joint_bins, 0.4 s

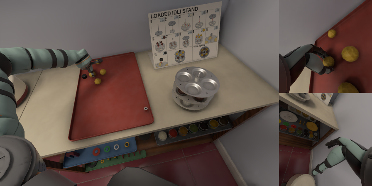R joints 41 135 -76 144 23 -15 98, 303 -408 72, -7 6 -100, 100 -2 -7, 81, tips 13 -10 103, 18 89 104, 3 90 105. L joints 84 84 -100 83 -137 60 -102, 561 544 19, 0 0 -100, -57 -82 0, 32, tips 13 -18 104, 20 -62 106, 6 -62 105. Torso joints 176. Base. Head 22 41. Camera 179 31 504, 54 28 -79, 36 -93 -8

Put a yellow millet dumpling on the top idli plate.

129 128 127 128 127 128 128 255 128 128 128 128 128 128 128 128 128 132 132 128 132 129 132 123 46 128 127 128 128 130 128 128 130 128 128 128 128 128 128 128
